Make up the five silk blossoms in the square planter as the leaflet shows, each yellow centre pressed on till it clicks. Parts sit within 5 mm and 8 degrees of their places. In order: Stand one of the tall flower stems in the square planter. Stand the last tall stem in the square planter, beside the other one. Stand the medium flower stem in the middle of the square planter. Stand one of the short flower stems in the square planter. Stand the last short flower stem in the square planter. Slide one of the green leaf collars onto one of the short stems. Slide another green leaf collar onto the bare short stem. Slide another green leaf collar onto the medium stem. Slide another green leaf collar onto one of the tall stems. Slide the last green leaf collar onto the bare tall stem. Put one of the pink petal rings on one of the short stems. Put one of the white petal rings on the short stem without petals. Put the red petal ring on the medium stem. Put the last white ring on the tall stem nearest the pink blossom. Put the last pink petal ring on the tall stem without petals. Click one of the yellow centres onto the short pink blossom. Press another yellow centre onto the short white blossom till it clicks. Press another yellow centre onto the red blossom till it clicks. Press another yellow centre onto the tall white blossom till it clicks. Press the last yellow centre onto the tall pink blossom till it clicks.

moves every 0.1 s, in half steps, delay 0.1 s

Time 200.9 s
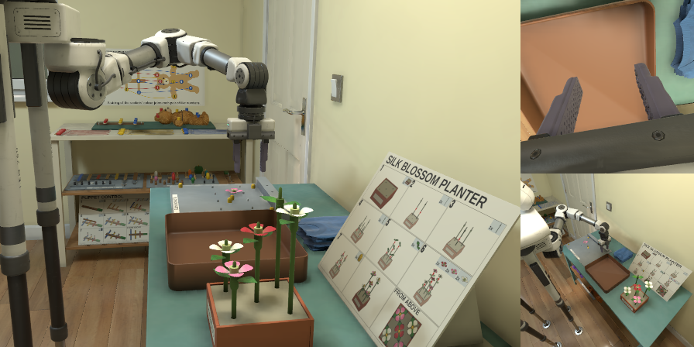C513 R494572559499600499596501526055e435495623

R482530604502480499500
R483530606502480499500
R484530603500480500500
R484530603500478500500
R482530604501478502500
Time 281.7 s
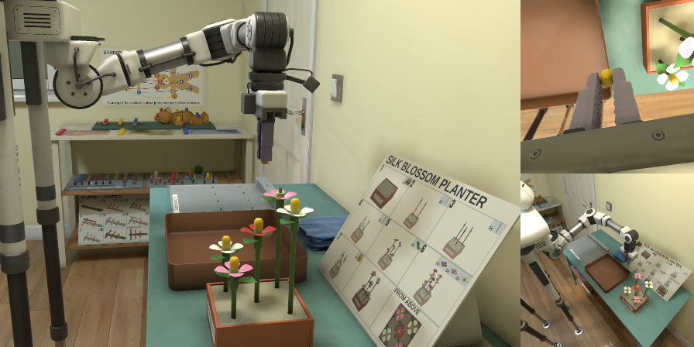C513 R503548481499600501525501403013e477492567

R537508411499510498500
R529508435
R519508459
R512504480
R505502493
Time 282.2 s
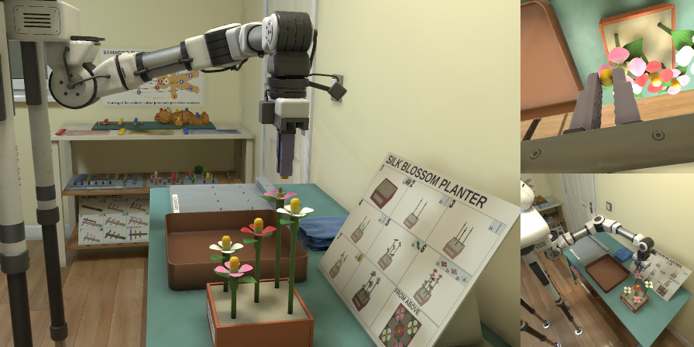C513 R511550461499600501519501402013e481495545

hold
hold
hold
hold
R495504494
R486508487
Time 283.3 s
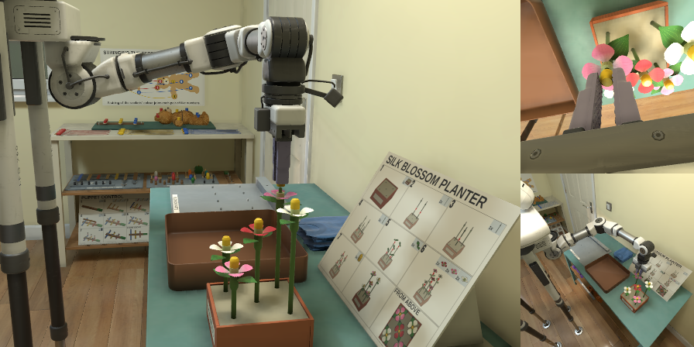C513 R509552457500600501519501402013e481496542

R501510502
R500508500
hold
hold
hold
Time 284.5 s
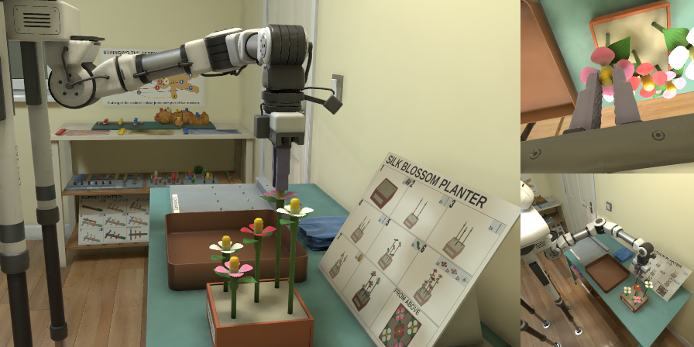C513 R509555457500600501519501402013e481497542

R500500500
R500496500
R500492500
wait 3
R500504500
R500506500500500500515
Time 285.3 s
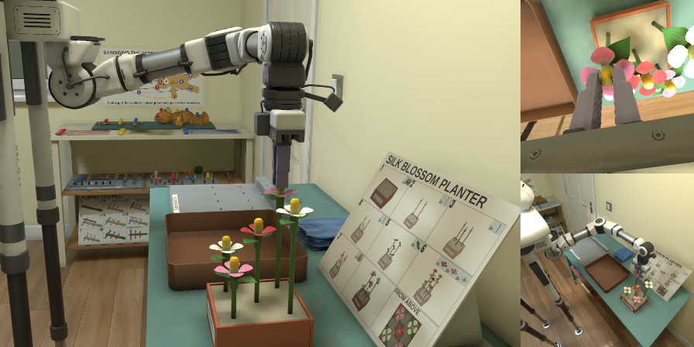C513 R509554457500600501519501402013e481497542

R500506500500500500507
R500504500
hold
R500502500
hold
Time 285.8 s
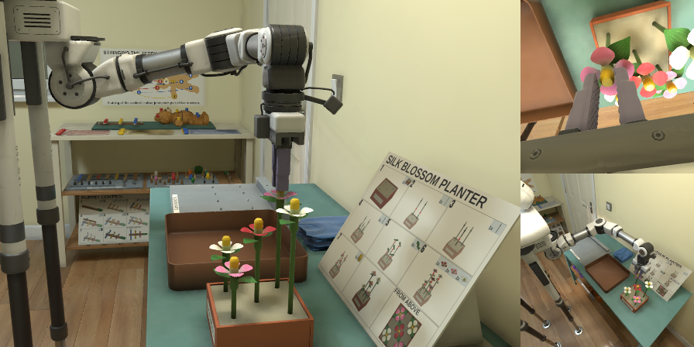C513 R509555457500600501519501402020e481497542

hold
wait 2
R500482500
R496464497
R484448486
R466440473498500501540
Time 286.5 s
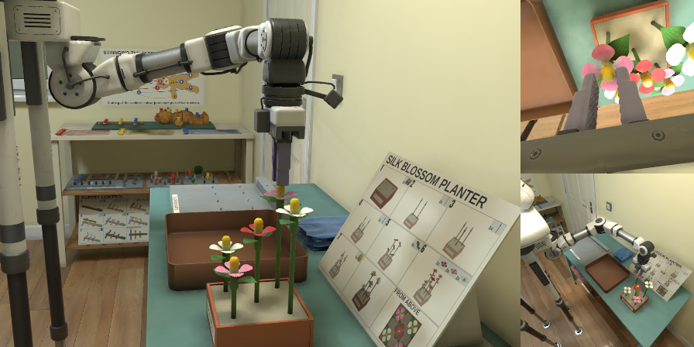C513 R509551457500600501519501402020e481496542

R447442460498500501540
R435450453500500500540
R430460448500500500540
R437474452499500498540
R452488464500500500540
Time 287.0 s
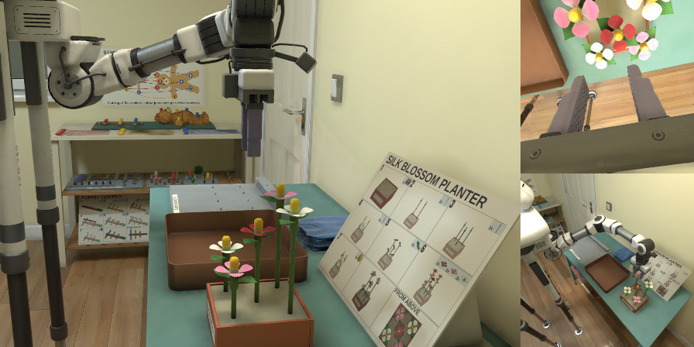C513 R495537447500600500519500402048e478488534

R467498476498500501540
R485502488498500501540
R495502496500500500540
R499500498500500500540
hold
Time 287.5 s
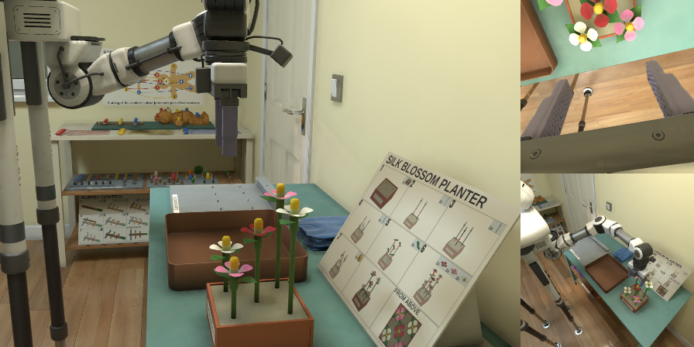C513 R487536441500600500519500402084e476487530

hold
hold
hold
hold
hold
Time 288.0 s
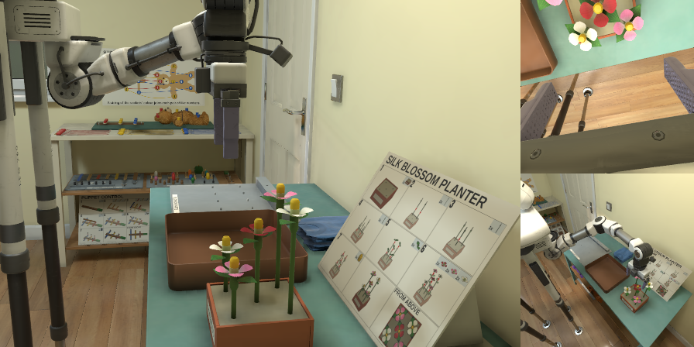C513 R487536441500600499519499402110e476487530

hold
hold
hold
hold
hold
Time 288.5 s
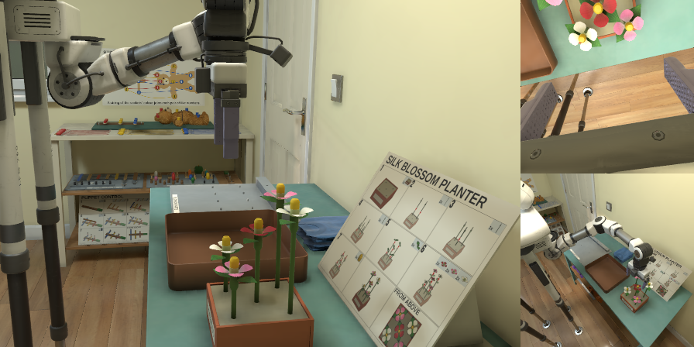C513 R487536441500600499519499402110e476487530

done
